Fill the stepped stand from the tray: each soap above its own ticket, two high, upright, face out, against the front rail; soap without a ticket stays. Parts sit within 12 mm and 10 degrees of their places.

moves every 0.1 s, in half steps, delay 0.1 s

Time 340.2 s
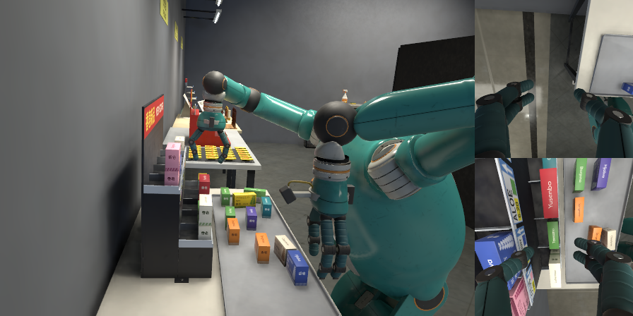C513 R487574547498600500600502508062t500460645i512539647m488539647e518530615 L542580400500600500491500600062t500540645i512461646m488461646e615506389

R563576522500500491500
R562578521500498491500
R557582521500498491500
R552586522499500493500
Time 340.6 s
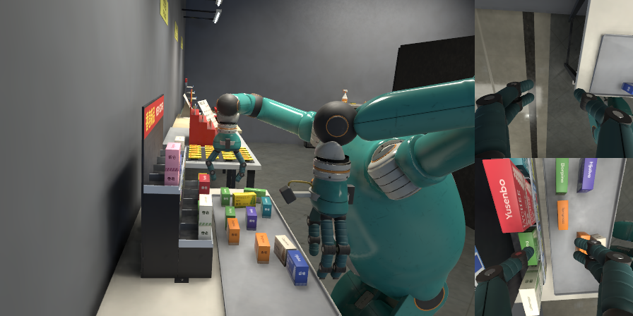C513 R501591552504600501599496509062t500460645i512539647m488539647e523535623 L542580400500600500491500600062t500540645i512461646m488461646e615506389

R544588525499500493500
R526590526499500493500
R508588527501500494500
R491574525500500496500
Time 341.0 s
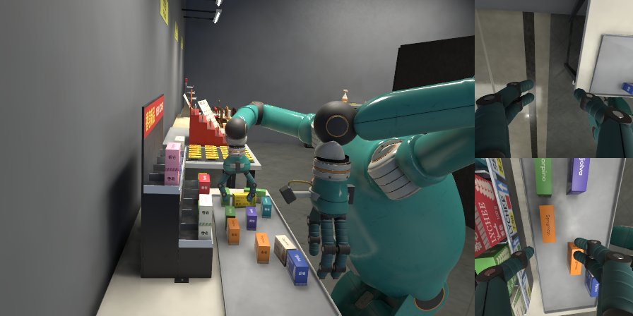C513 R509611557509600501599491509062t500460645i512539647m488539647e526544628 L542580400500600500491500600062t500540645i512461646m488461646e615506389

R480552519
R485528510
hold
hold
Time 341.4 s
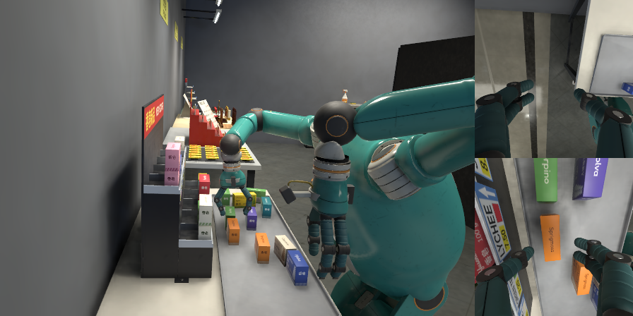C513 R507620561511599501599489509062t500460645i512539647m488539647e526548628 L542580400500600500491500600062t500540645i512461646m488461646e615506389

hold
hold
R497514501t500504500i500496500m500496500
R496532503t500505500i500495500m500495500
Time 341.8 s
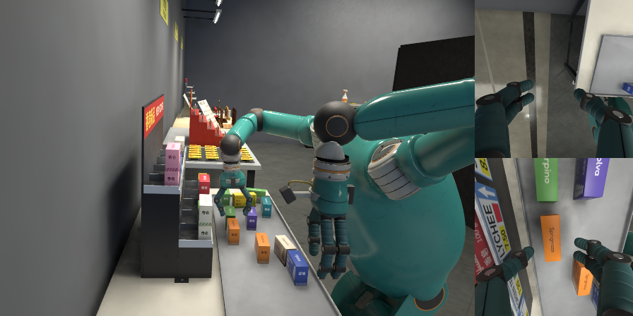C513 R506621561510599501599490509061t500460645i512539647m488538647e526548628 L542580400500600500491500600062t500540645i512461646m488461646e615506389

R499544502t500505500i500495500
R500548500t500505500i500495500m500495500
R500542500t500505500i500495500m500495500
R499530502t500505500i500495500m500495500
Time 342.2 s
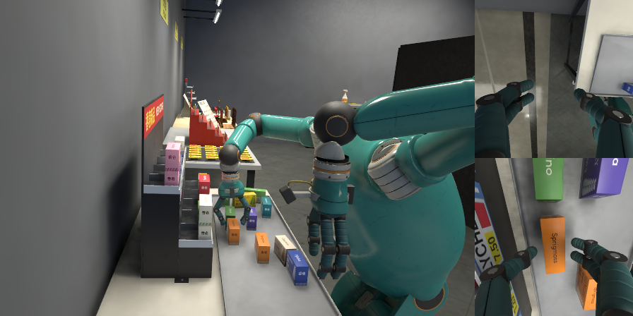C513 R506631561511599501599489509049t500467645i512533647m488533647e525553628 L542580400500600500491500600062t500540645i512461646m488461646e615506389

R498518499t500505500i500495500m500495500
R500512500t500505500i500495500m500495500
R500506500t500505500i500495500m500495500
Rt500505500i500495500m500495500
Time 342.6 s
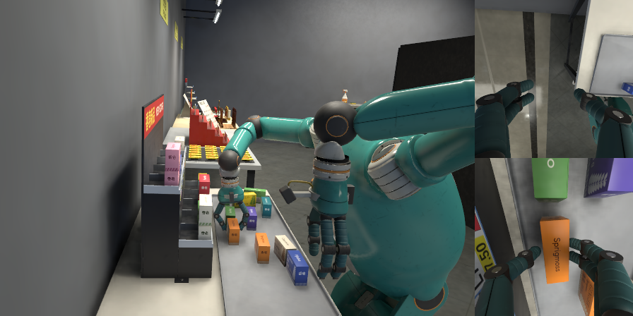C513 R506634561510599501599489509038t500472645i512528647m488527647e525555627 L542580400500600500491500600062t500540645i512461646m488461646e615506389

Rt500505500i500495500m500495500
Rt500505500i500495500m500495500
Rt500502500i500499500m500498500
Rt500505499i500497499m500496499
R500496500t500508497i500494498m500494498
R500476500t500509497i500493498m500493498
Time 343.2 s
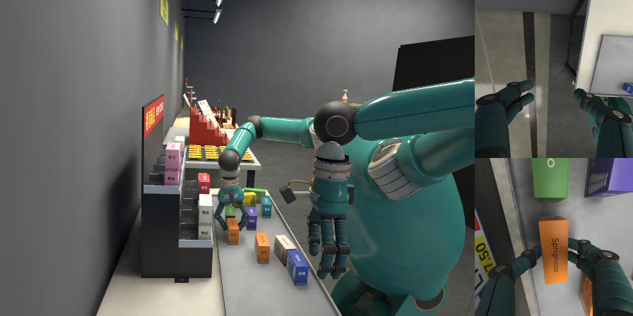C513 R506634561510599501599490509033t500475646i512525647m488525647e525555627 L542580400500600500491500600062t500540645i512461646m488461646e615506389

R500448500500504500500t500510497i500492498m500492498
R500420500500526500500
R500402504500550500500e517444514
R502398513500566500500
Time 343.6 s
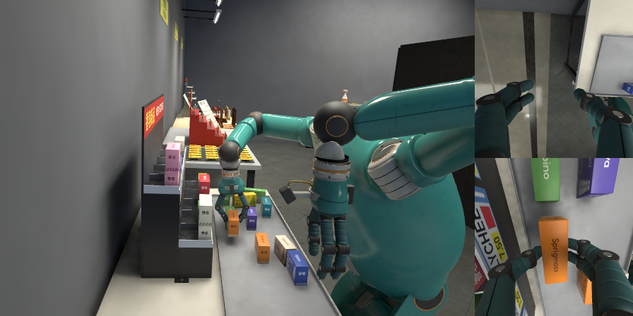C513 R506621561510599500599490496031t500476646i512524647m488524647e528546630 L542580400500600500491500600062t500540645i512461646m488461646e615506389

R504400525499576497500
R507410541499580497500
R506418551501580498500
R497424554501582498500
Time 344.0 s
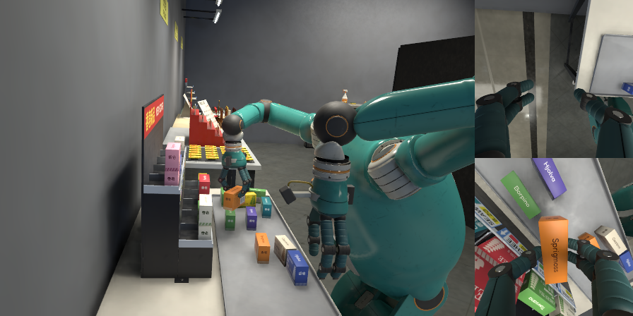C513 R507600568509599494581489442031t500476646i512524647m488524647e539535638 L542580400500600500491500600062t500540645i512461646m488461646e615506389

R487426552500582500500
R475426548500584500500
R468428544501584498500
R460430542501584498500
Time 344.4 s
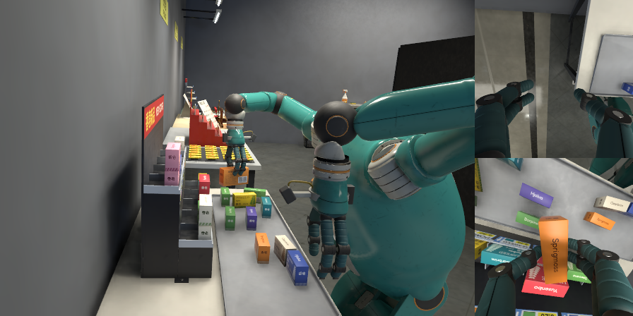C513 R503583579503599489531489406031t500476646i512524647m488524647e550529642 L542580400500600500491500600062t500540645i512461646m488461646e615506389

R455434539500582500500
R445440536500584500500e495484493
R436448533501584498500
R425460527501582498500
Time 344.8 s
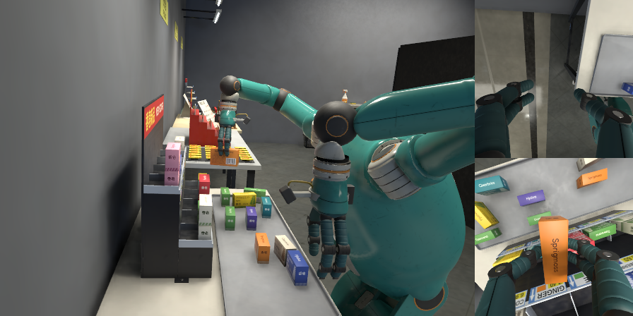C513 R493569587497599489469489406031t500476646i512524647m488524647e549526641 L542580400500600500491500600062t500540645i512461646m488461646e615506389

R416470524502582501500
R408478521502582501500
R404486519502582501500
R403494517502578501500
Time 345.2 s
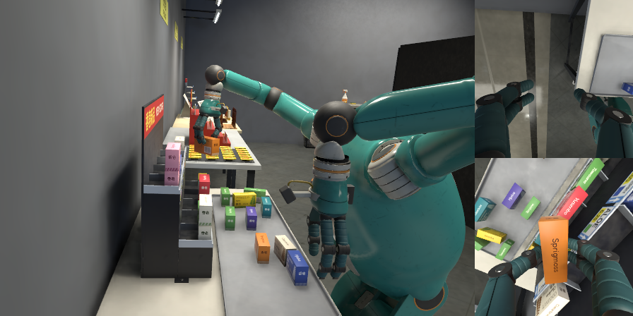C513 R474563593493599493420490441031t500476646i512524647m488524647e537527634 L542580400500600500491500600062t500540645i512461646m488461646e615506389

R403500514502570501500
R416504510502556501500e448498450
R437504506501540503500
R466502504501522503500
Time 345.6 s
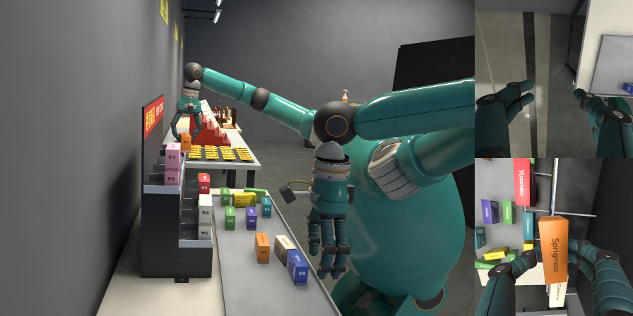C513 R455563596491600498402490485031t500476646i512524647m488524647e526527623 L542580400500600500491500600062t500540645i512461646m488461646e615506389

hold
hold
hold
R499514497502498501500t500508498i500494499m500493498
